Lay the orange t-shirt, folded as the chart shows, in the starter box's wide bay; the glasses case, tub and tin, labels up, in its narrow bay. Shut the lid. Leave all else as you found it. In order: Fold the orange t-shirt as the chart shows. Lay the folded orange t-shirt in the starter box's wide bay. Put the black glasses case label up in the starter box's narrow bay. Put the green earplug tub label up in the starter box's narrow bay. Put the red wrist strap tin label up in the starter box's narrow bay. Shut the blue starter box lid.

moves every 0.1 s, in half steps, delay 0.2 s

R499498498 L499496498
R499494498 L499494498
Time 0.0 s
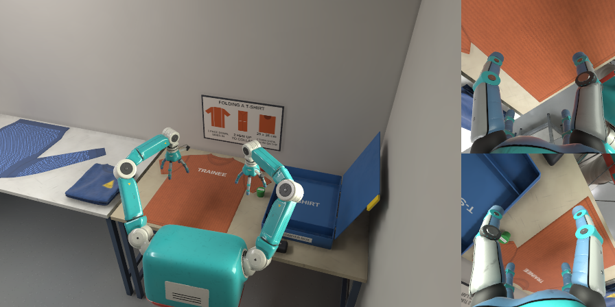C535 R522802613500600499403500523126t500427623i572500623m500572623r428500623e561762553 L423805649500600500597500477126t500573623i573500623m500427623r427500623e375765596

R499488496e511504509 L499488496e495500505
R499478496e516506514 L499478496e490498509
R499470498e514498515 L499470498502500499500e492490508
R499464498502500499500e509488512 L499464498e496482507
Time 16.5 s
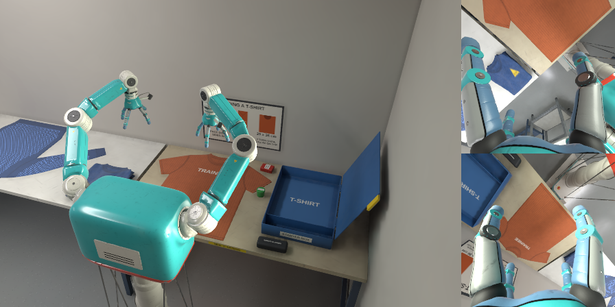C535 R477727607500600499405500531126t500427623i573500623m500572623r427500623e512706552 L381730651500600500595500468126t500573623i596500609m500427623r404500609e330706609

Ri515500491r485500491
Ri512500491r488500491
Ri509500493r491500493
hold
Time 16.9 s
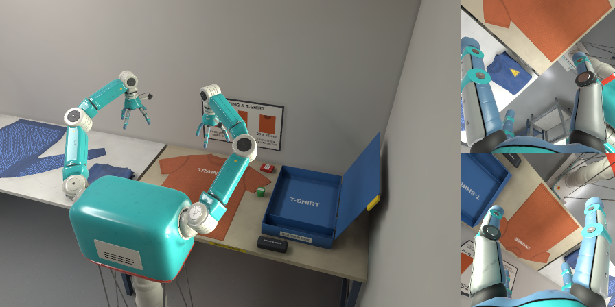C535 R477727607500600499405500531126t500427623i590500614m500572623r410500614e512706552 L381730651500600500595500468126t500573623i596500609m500427623r404500609e330706609

hold
R501506496t500507500m500494500 L498506494t500493500m500507500
R500516494t500512500m500488500e512500492 L497516492t500488500m500512500e484500497
R501530491t500511500m500489500e518498484 L496530489t500488500m500511500e477500495
R502544487t500509499m500490499e525500479 L496542482t500491500m500511500e470508497
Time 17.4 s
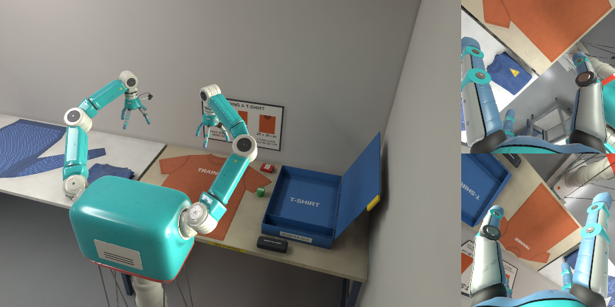C535 R477728606500600499405500531124t500431624i594500611m500569624r406500611e513706551 L381731651500600500595500468124t500569624i596500609m500431624r404500609e329706609

R503560484t500506500m500490500e531508479 L496558480t500494500m500511500e465518501
R505570484t500505500m500489500e534518482 L495568478t500495500m500511500
R504576482t500505500m500488500e535528486 L494572477t500495500m500511500
R504576482t500506500m500490500e532530489 L494574477t500494500m500510500
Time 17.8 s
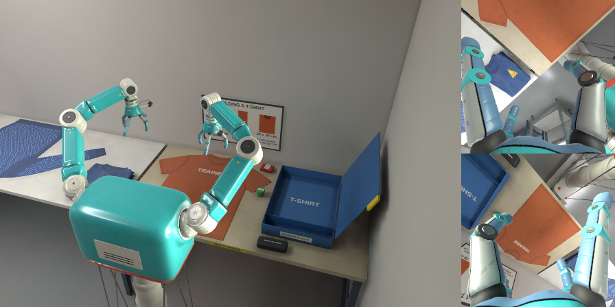C535 R478740604500600500405500532099t500443623i594500611m500555623r406500611e519708547 L380743648500600500595500468098t500557624i596500609m500446624r404500609e321709609

R504576482t500508500m500496500e530530490 L494574475t500493500m500504500
R504576482t500508500m500496500 L494574475t500492500m500504500
R504576482t500504500m500499500 L494574477t500499500m500501500
R504576482t500503500i501500499m500487498r499500499 L494574477t500496500i498500501m500514498r502500501e479536507
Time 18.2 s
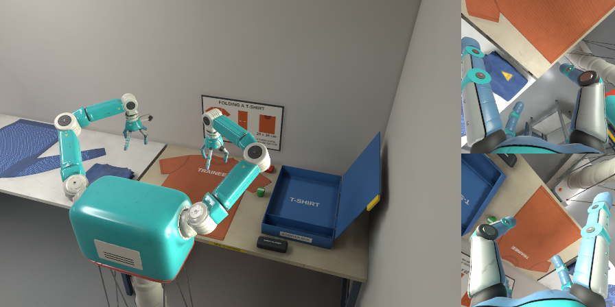C535 R479757600500600499405500532081t500451623i594500610m500545623r406500610e526715545 L379759643500600500595500468081t500549624i596500609m500455624r404500609e315715610

R504576482t500499500i502500498m500499500r498500498 L494574475t500501500i500500499m500501500r500500499
R504576482t500504500m500495500 L496574474t500497500i501500499m500499500r499500499
R504576482t500503500i503500497m500505501r497500497 L496572476t500497499
R504576482m500503500 L494574477i501500500r499500500
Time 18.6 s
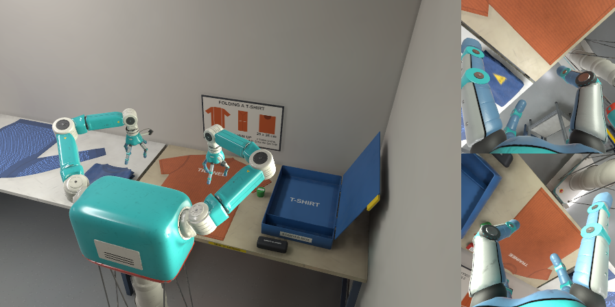C535 R480773597500600499405500532071t500454623i594500611m500538623r406500611e530720544 L378775638500600500595500468071t500546624i594500610m500462623r406500610e311721611

R504576482 L494574477t500498500
R504576482 L494574475
R504576482 L494574475
R504576482 L494572477e500524506
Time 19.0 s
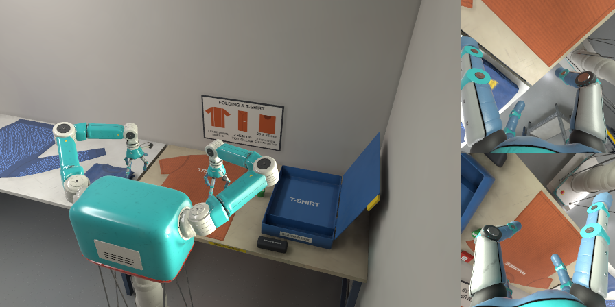C535 R481790593500600499405500532072t500457623i594500611m500542623r406500611e533728544 L378792633500600500595500468073t500543623i597500608m500458623r403500608e309727612

R504576482 L494572477e503528508
R504576482 L496574476e503536509
R504576482502498499500 L494574477e505538509
R504576482 L494574477
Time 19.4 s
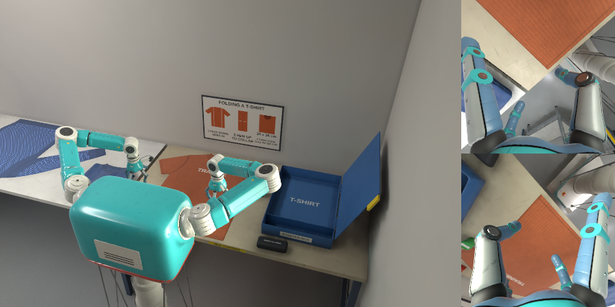C535 R482810589500600499405500532072t500457623i594500611m500543623r406500611e536739544 L376811628500600500595500468072t500543623i596500609m500457623r404500609e309736614

R506574481500500500500 L494572477
R504572482 L494570477
R503564484 L496560480
R504550488 L496550482
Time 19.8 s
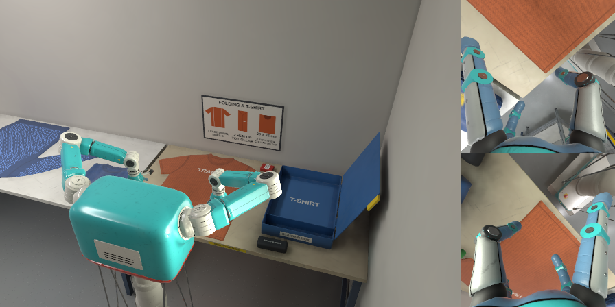C535 R483827585500600500405500531072t500457623i594500611m500543623r406500611e537749544 L375827623500600500595500468072t500543623i596500609m500457623r404500609e310745616

R503534491 L498534488
R500520494 L497520492
R499510496 L498508494
hold
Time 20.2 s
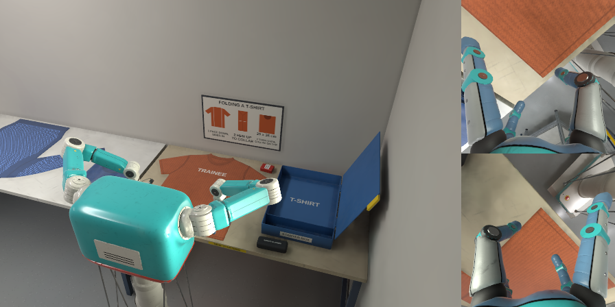C535 R484838583500600500405500532072t500457623i594500611m500543623r406500611e537754543 L375838620500600500595500468072t500543623i596500609m500457623r404500609e311750616

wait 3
R499496498
R499494498 L499494498
hold
hold
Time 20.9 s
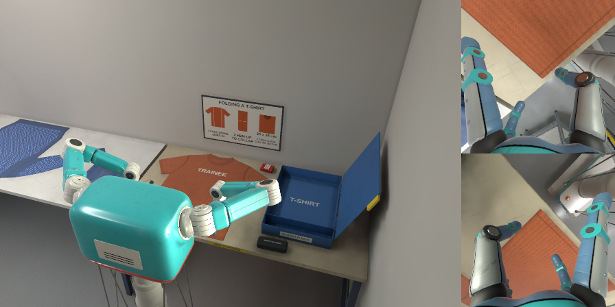C535 R484839583500600500405500532072t500457623i594500611m500543623r406500611e537755543 L375839619500600500595500468072t500543623i596500609m500457623r404500609e311750616

R499496498
hold
R499498498
R499504498 L499504498
R501512497 L499512498
R501522497 L499522498
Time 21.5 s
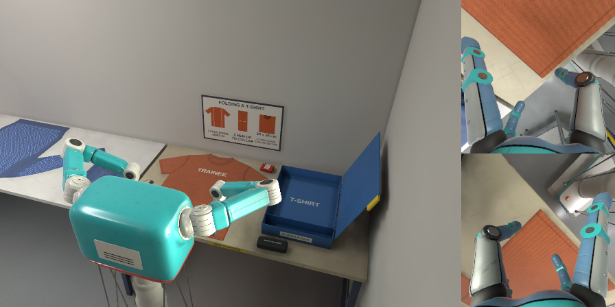C535 R484838583500600500405500532072t500457623i594500611m500543623r406500611e537755543 L375838619500600500595500468072t500543623i596500609m500457623r404500609e311750616

R501532496e494516506 L499532496
R501536496 L498536494
R499536496 L499536496e511522503
R501538496 L497538497e511520503
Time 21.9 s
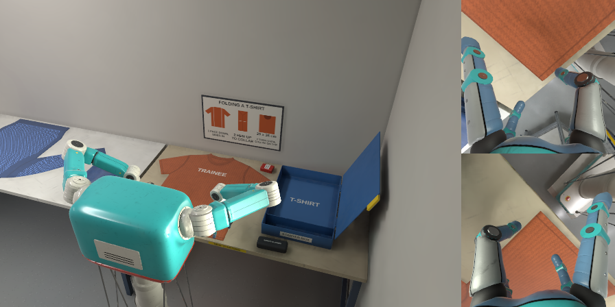C535 R484844583500600500405500532072t500457623i594500611m500543623r406500611e536758544 L375844619500600500595500468072t500543623i596500609m500457623r404500609e312755617

R501536496 L499536496
R499534498 L498536494
R501534496 L498534494
R501526497 L499524496
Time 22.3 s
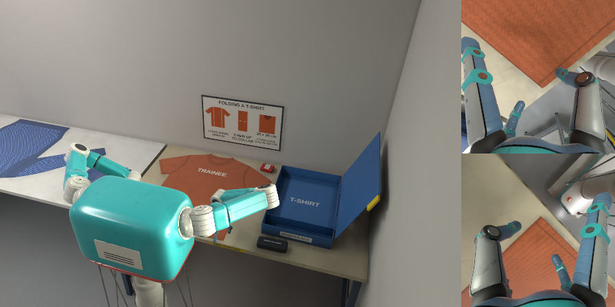C535 R484853582500600500405500532072t500457623i594500611m500543623r406500611e535764545 L374853618500600500595500468072t500543623i596500609m500457623r404500609e314760617

R499516498 L499514498
R499506498 L500506500
L499500498
hold
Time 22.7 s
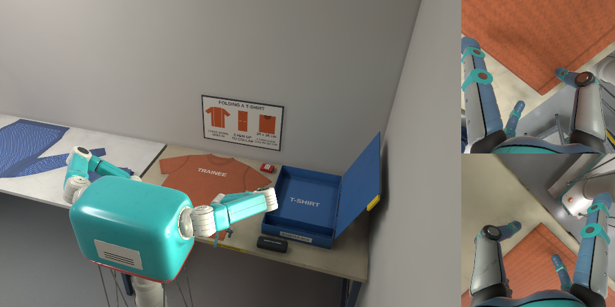C535 R484859582500600500405500532072t500457623i594500611m500543623r406500611e534767545 L374859618500600500595500468072t500543623i596500609m500457623r404500609e315763617

hold
R500500500 L500502500
R500504500 L500504500
L499502498
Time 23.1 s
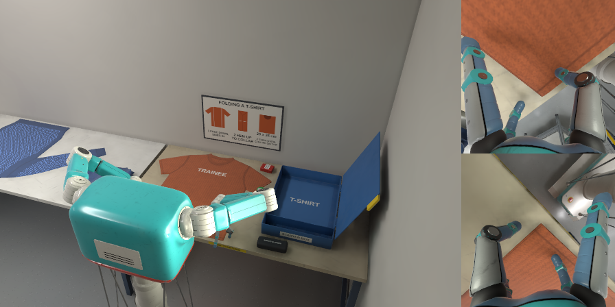C535 R484859582500600500405500532072t500457623i594500611m500543623r406500611e534767545 L374859618500600500595500468072t500543623i596500609m500457623r404500609e315763617

hold
L499498498
hold
R499498498
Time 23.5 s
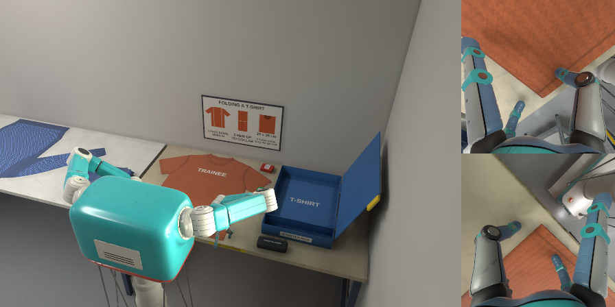C535 R484860582500600500405500532072t500457623i594500611m500543623r406500611e534767545 L374860618500600500595500468072t500543623i596500609m500457623r404500609e315763617

R499502498 L499502498
R499504498 L499504498
R499502498 L499502498
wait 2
Rm500501501 L500500500
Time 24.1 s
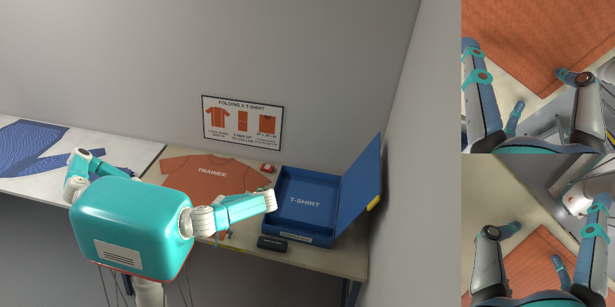C535 R484860582500600500405499532072t500457623i594500611m500542623r406500611e534768545 L374861618500600500595500468072t500543623i596500609m500457623r404500609e315764617

L500502500
hold
Rm500502501 Lt500501500
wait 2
Rt500508500i502500498m500492500r498500498 Lt500492500m500508500
Rt500512500m500488500 Lt500488500m500512500
Rt500512500m500488500 Lt500488500m500512500
Rt500513500m500488500 Lt500488500m500512500
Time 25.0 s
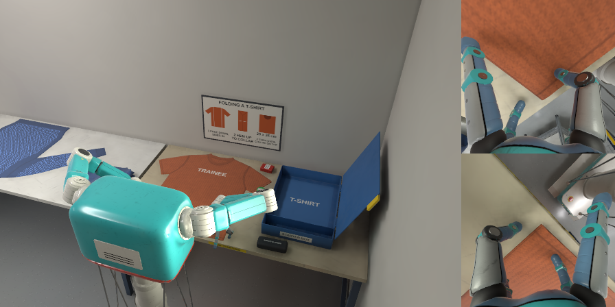C535 R484860582499600500405499532062t500463623i593500611m500539623r407500611e534768545 L374861618501600500595499468062t500538623i596500609m500463623r404500609e315764617

Rt500506500i503500497m500487500r497500497 Lt500495500m500503500
Rt500506500 Lt500490497i499500501m500513496r501500501
Rt500505498m500492498 L496502499t500499500i500500499m500504500r500500499
Rt500517493i501500499m500477490r499500499 Lt500491497i499500500m500511496r501500500
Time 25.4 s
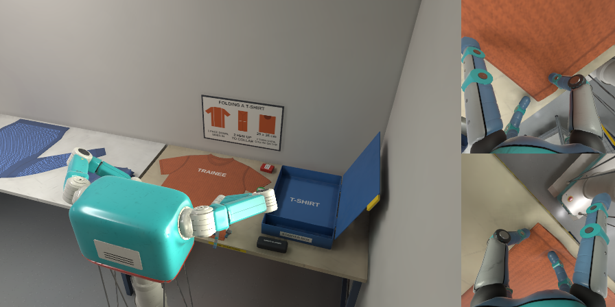C535 R484860582499600501405499532043t500474623i593500611m500531624r407500611e534768545 L374861618501600500595499468044t500530623i596500609m500473623r404500609e315764617

Rt500526486i499500501m500463479r501500501 Lt500481493i498500502m500522489r502500502
Rt500525485i496500503m500465477r504500503 Lt500496500i502500498m500499501r498500498
Rt500487506i503500497m500512507r497500497 Lm500497502
Lt500495499i501500499m500507498r499500499
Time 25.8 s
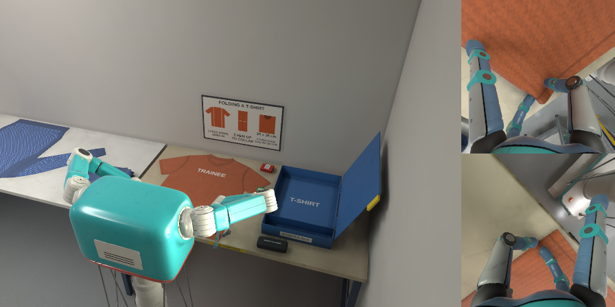C535 R484861582500600500405500532000t500495614i591500613m500505612r409500613e534768545 L374861618500600500595500468016t500517619i593500612m500488617r407500612e315764617

Ri506500495r494500495 Lt500489495i497500502m500518491r503500502
Rt500494502 Lt500504503i503500497m500493503r497500497
Rm500505502 Lt500511505m500484506
Rm500505502 Lt500514506i508500493m500478508r492500493
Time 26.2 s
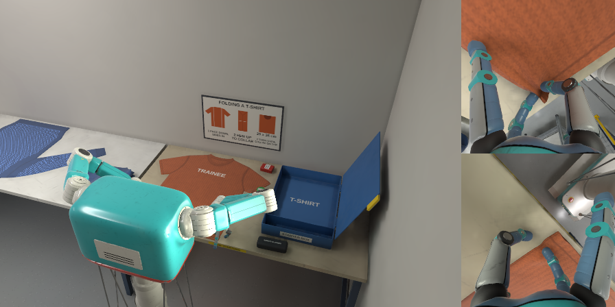C535 R484860582500600500405500532029t500478623i596500609m500520622r404500609e534768545 L374861618500600500595500468007t500513619i590500614m500494616r410500614e315765617

Rt500499500m500505502 Lt500512504m500490503
Rm500505502 Li503500497m500498501r497500497
Rm500505502 Lt500508502i502500498r498500498
Rm500505502 Lt500507502
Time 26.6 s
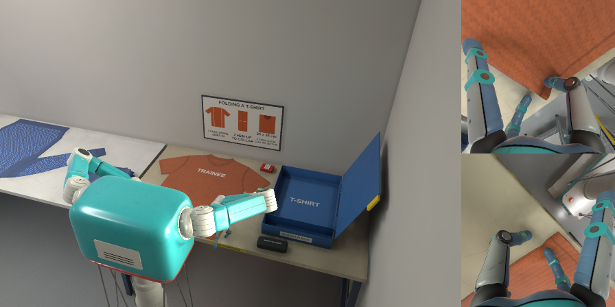C535 R484860582500600500405500532031t500477623i596500609m500521622r404500609e534768545 L374861618500600500595500468035t500524623i595500610m500475624r405500610e315764617

Rm500505502 Li503500497r497500497
hold
Rm500506502
Lt500504501r498500498
hold
Lt500503501
hold
Lr498500498
R499498498 Lt500502501
R499494498 L499504498
R500488500 Lr498500498
R500484500 L499506498t500502502
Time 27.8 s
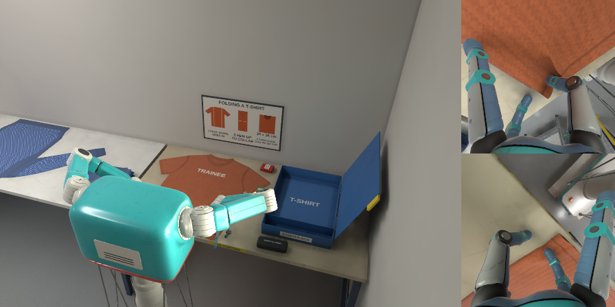C535 R484860582500600500405500532034t500477623i596500609m500525624r404500609e534767545 L374861618501600500595500468035t500525623i594500610m500476624r407500611e315764617

R500486500m500498499
R500492500m500496499 L497506499t500502502r498500498
R500496500
Lt500503501r498500498
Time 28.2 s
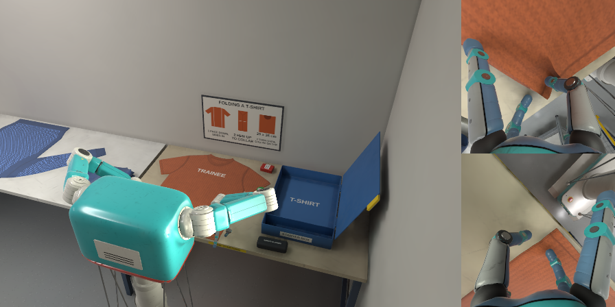C535 R484858582500600500405500532036t500477623i596500609m500527624r404500609e534766545 L374861618501600500595499468033t500523623i594500610m500476624r408500612e315764617

Lr498500498
Rt500494500m500505499 Lt500495501i502500498m500506500r495500496
R496498499t500492500m500507499 Lt500495500
R492498501m500506500 Lt500495500m500506500
R484498503t500497500 Lt500502500m500506500
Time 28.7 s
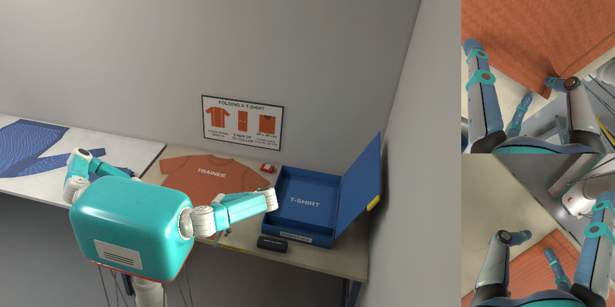C535 R484858582500600500405500532035t500476623i596500609m500524623r404500609e534766545 L375861618501600500595499468032t500522623i594500610m500477624r409500613e315764617

R480496504 Lm500506499
R478496505 Lm500506500
R478498503 Lm500506500
R478498503 Lm500505500
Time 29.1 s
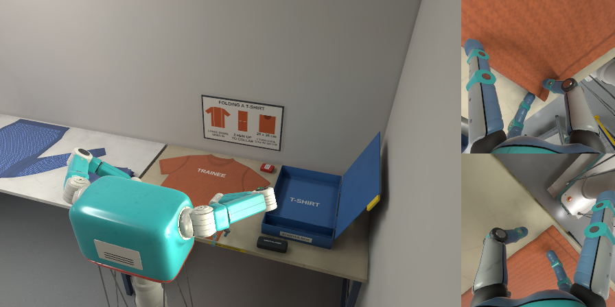C535 R481857582500600500405500532047t500470623i596500609m500530623r404500609e532767547 L374861618501600500595499468020t500519622i594500611m500486623r404500609e315764617

R478498503 Lm500505500
R478498505 Lm500506500
R478498505 Lm500505500
R478498503 Lm500506501
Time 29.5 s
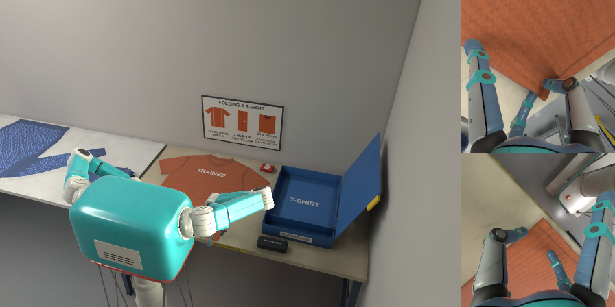C535 R476858583500600500405500532047t500470623i596500609m500530623r404500609e529769550 L374861618501600500595500468014t500519622i594500611m500491623r404500609e315764617

R482498502 Lm500507502
R486498503 Lm500507501
R492498503 Lt500492497i502500498m500511491
Lt500480490i499500500m500526477r503500502
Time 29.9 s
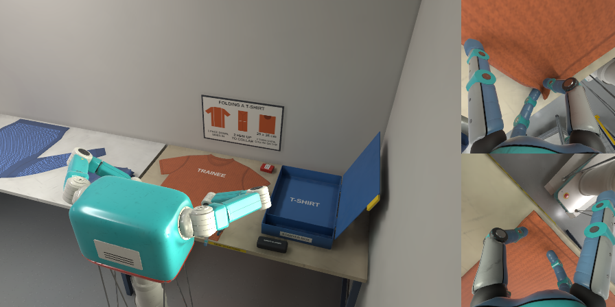C535 R472858584500600500405500532047t500470623i596500609m500530623r404500609e528770551 L374861618500600501595500468009t500520623i594500611m500498624r404500609e315764617

R499496498 Lt500472482i497500503m500534461r505500504
Li495500504m500533464r505500504
Li496500503r505500504
Li496500503m500532465r505500504
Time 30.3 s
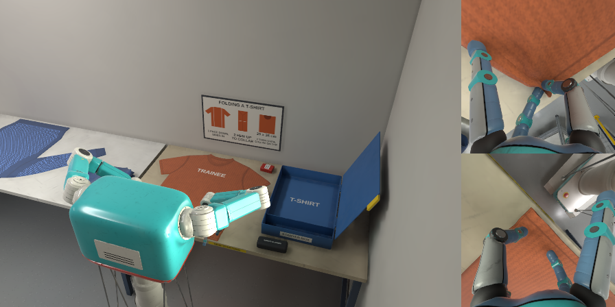C535 R471857584500600500405500532047t500470623i596500609m500530623r404500609e527770552 L374861618501600500595500468000t500515621i591500613m500504621r408500612e315765617

Li497500502r506500504
Li497500502r506500504
Lr506500504
R500502500 Li498500501r506500503
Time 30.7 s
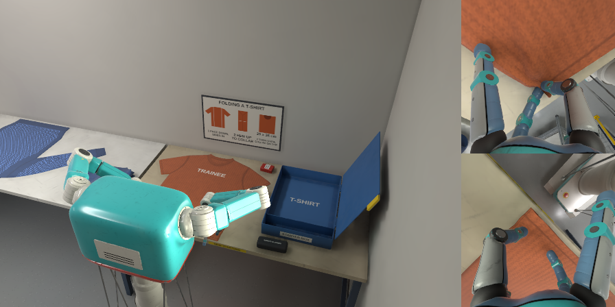C535 R471857584500600500405500532047t500470623i596500609m500530623r404500609e527770552 L374861618501600500595500468000t500515621i586500617m500504621r414500616e315765617

R501504497 Li498500501
R501506497 Li497500501
R501506497 Li497500502r504500502
R501508497 Li496500502r504500502
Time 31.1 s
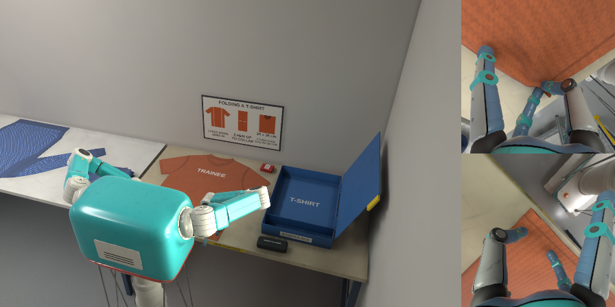C535 R471858584500600500405500532047t500470623i596500609m500530623r404500609e527770552 L374861618501600500595500468000t500515621i583500618m500504621r420500620e315765617

R501508497 Li496500502
Li498500501
Li498500501
Rm500501500 Li497500501
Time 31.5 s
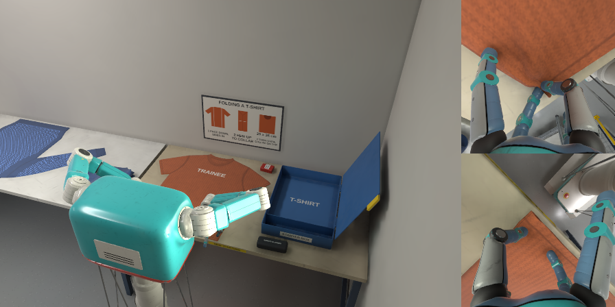C535 R472860584500600500405500532047t500470623i596500609m500530623r404500609e527771551 L374861618501600500595500468000t500515621i580500620m500504621r424500621e315765617

Li498500501
Li498500501
Rt500501500 Li498500501
R499502498t500505500m500496500
R496502499
Rt500505500
R496500501t500505500m500496500
R494500502
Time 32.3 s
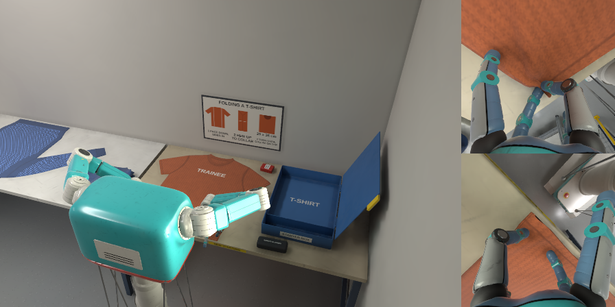C535 R471860584500600500405500532042t500473623i596500609m500528623r404500609e527772551 L374861618501600501595500468000t500515621i577500621m500504621r424500622e315765617

R494500500t500504500m500496500
R496500499t500504500m500497501
R496500499t500504500m500497501
R494500500t500504501m500497501
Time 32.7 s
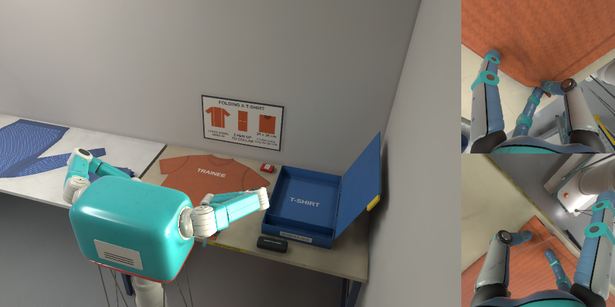C535 R470860584500600500405500532031t500479623i596500609m500523622r404500609e526772552 L374861618501600501595500468000t500515621i577500621m500504621r424500622e315765617

R494500502t500504500m500496500
R494500502t500505500m500496500
R494502500t500505500m500496500
Rt500505500m500496500
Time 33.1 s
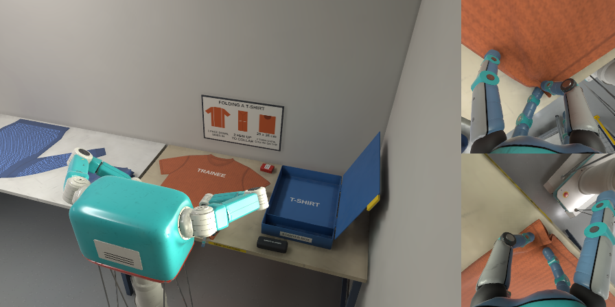C535 R469860585500600500405500532022t500484623i596500609m500519623r404500609e525772553 L374861618501600501595500468000t500515621i577500621m500504621r424500622e315765617

R496500499t500504500
R494500500t500504500m500496500
R494500500t500504500
R494500500t500504500m500496501
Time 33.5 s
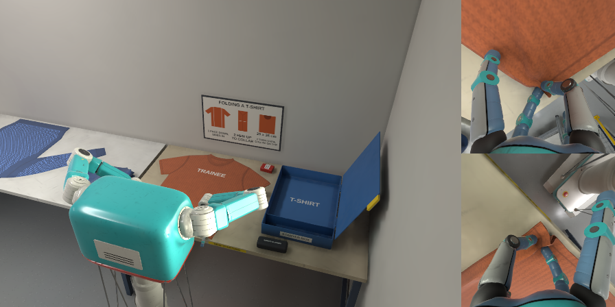C535 R468860585500600500405500532012t500490623i596500609m500515622r404500609e524772553 L374861618501600501595500468000t500515621i577500621m500504621r424500622e315765617

R496500501t500504501m500497501
R496500501t500504500m500496500
Rt500505500m500495500
Rt500501499m500494500
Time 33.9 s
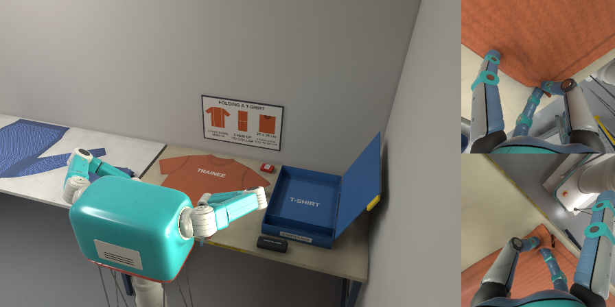C535 R467860585500600500405500532005t500493623i596500609m500511623r404500609e524773554 L374861618501600501595500468000t500515621i577500621m500504621r424500622e315765617

Rm500496499
R499504498t500515491i499500501m500481488r501500501
R501500497t500526482i496500503m500469474r504500503 L497500499
R499494498t500532474i494500505m500463463r506500505 L497494499
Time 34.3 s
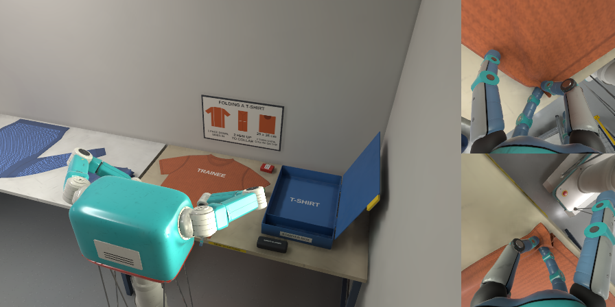C535 R467860586500600500405500532002t500494624i596500609m500509624r404500609e524773554 L374861618501600501595500468000t500515621i577500621m500504621r424500622e315765617

R498484501502500499500 L499484498
R497472503i495500504m500463464r505500504 L503472497502500499500
R497464503504500499500t500530475i495500504r505500504 L506462498504500499500
R497458505i494500504r506500504e503470508 L504456501
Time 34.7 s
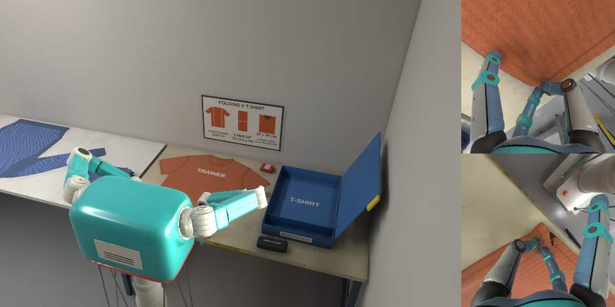C535 R467857586500600501405500532000t500495624i590500613m500509623r410500613e524771554 L374858618501600501595500468000t500514620i576500622m500504621r424500622e315763617

R496454508504500499500i494500504r506500504 L503454503504498499500
R497454509506500498500i496500502r504500502 L502456506506500498500
R497456511506500498500i496500502r504500502 L501454508506500500500
R498458513506500498500i496500502r504500502 L503454509506500498500
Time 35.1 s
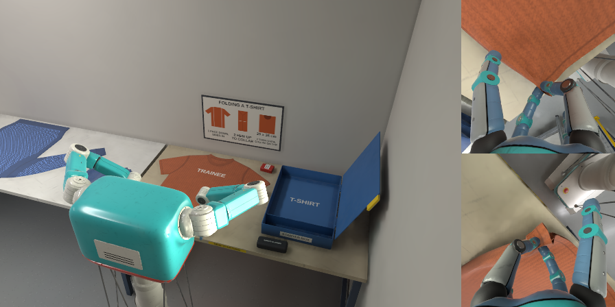C535 R466848588501600504405500532000t500495624i584500618m500508623r416500618e525765555 L375849619502600504595500468000t500514620i576500622m500504621r424500622e313757617

R499458515506500498500i495500503r505500503 L503456514506500498500
R501458516506500498500i495500502r505500502 L501458516506500498500
R503458520508500497500 L504456520506500498500
R503458522508500497500i498500501m500463465r502500501 L503458522506500498500
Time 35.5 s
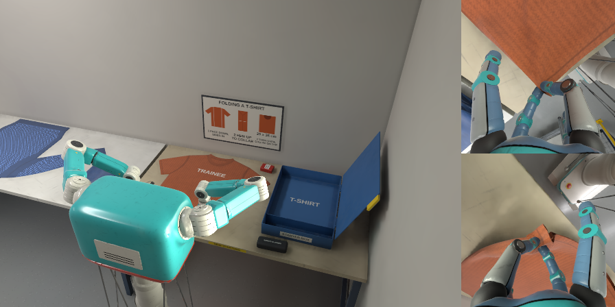C535 R466839592503600508405500532000t500495624i579500621m500508623r421500621e525759556 L376839622503600509595500469000t500514620i576500622m500504621r424500622e311751616

R503462522506500498500i498500501r502500501 L501462521506500498500
R503468520503500497500 L501466521506500498500e499474498
R501474516503500497500 L501474516e502482499
R501482510 L501482510502500499500e497490499
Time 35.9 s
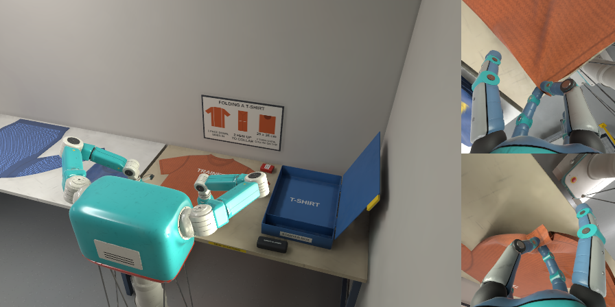C535 R467831597505599513405501532000t500495624i576500622m500508623r424500622e525755557 L377831627504599513595500469000t500514620i576500622m500504621r424500622e310746616

R501490504 L499488504
R501494502
hold
hold
